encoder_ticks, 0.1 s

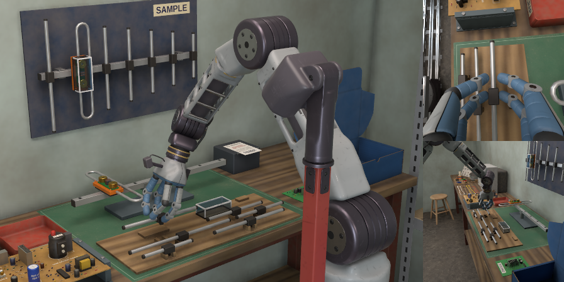R joints 2 35 102 35 49 -23, 878 83 92, 2 42 -90, 100 -6 0, 13, tips 18 -14 146, 18 15 146, -18 16 147, -18 -16 147. Torso joints 318. Base. Camera -452 968 806, 74 -60 -31, -63 -78 0
2075,2443,3206,2441,2601,1786,13,18,-14,146,18,15,146,-18,16,147,-18,-16,147,318,0,0,2048

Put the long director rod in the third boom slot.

2092,2427,3182,2440,2591,1901,13,18,-14,146,18,15,146,-18,12,145,-18,-11,145,318,0,0,2048
